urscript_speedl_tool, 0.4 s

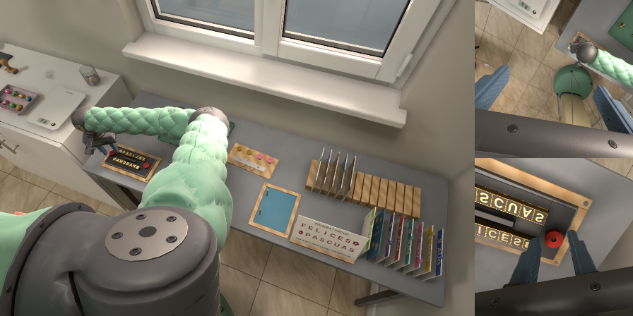R -565 975 639, 0 100 1, -98 0 -21, 35. L -717 368 684, 0 100 0, 100 0 -7, 110. Base. Camera 1783, -4 85 52, 100 4 0

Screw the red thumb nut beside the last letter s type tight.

speedl(in_tool([0.000, 0.001, 0.006, 0.01, 0.01, -1.88]), a=5) # right
rq_move(173) # right
speedl(in_tool([0.000, 0.000, 0.000, 0.00, 0.00, 0.00]), a=5) # left
rq_move(0) # left
set_base([0.000, 0.000, 0.000])
